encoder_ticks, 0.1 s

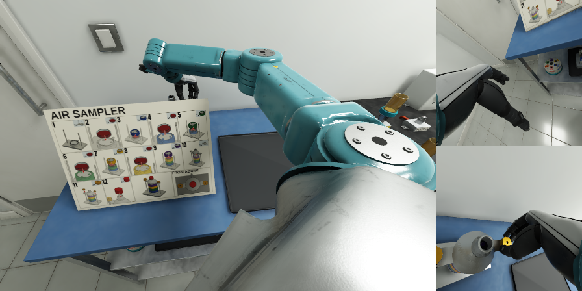R joints 94 48 -86 72 52 -103 106, 575 -465 1000, 0 0 -100, 5 -100 0, 18, tips 15 30 124, 21 63 125, 4 63 125. L joints 5 10 -13 144 0 -106 16, 364 196 892, -6 0 -100, -100 0 6, 96, tips 15 12 123, 21 -106 124, 4 -106 125. Torso joints 305. Base. Head -53 46. Camera 118 -64 1362, 42 -55 -72, -80 -61 0
3118,2596,1069,2862,2643,877,3257,18,15,30,124,21,63,125,4,63,125,2100,2162,1905,3684,2052,838,2230,96,15,12,123,21,-106,124,4,-106,125,305,0,0,2048,1449,2570

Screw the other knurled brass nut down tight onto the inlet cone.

3113,2489,1097,2660,2651,783,3385,3,17,45,120,20,55,122,4,59,123,2100,2161,1905,3685,2052,838,2230,96,15,12,123,21,-106,124,4,-106,125,305,0,0,2048,1449,2570
